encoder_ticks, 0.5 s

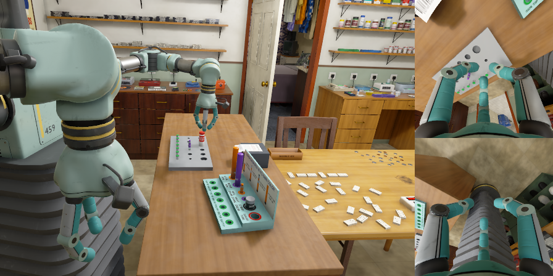R joints 134 62 -123 120 -102 104 1, 391 -321 303, 1 0 -100, -95 -32 -1, 43, tips 0 -29 147, 26 15 147, -25 15 146. L joints 104 80 -107 101 -122 108 -98, 396 503 186, -4 0 -100, 11 -99 -1, 23, tips 0 20 147, 17 -10 147, -17 -10 146. Torso joints 478. Base. Camera 579 -617 592, -14 92 -37, 98 17 4
3573,2748,648,3418,883,3227,2061,43,0,-29,147,26,15,147,-25,15,146,3232,2957,836,3195,659,3280,934,23,0,20,147,17,-10,147,-17,-10,146,478,0,0,2048

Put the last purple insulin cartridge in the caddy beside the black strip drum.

3573,2747,647,3417,883,3226,2061,43,0,-29,147,26,15,147,-25,15,146,3186,3086,839,3171,658,3206,1082,23,0,20,147,17,-10,147,-17,-10,147,478,0,0,2048
